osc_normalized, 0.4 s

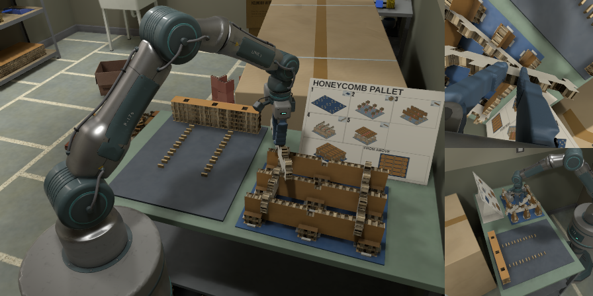R 503 -408 189, 1 0 -100, 96 26 1, 22. Base. Camera -500 -481 872, 79 20 -58, 22 -98 -5

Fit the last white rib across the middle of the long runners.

[-0.327, -0.479, -0.043, -0.001, 0.003, -0.389, 0.64, 0.000, 0.000, 0.000]
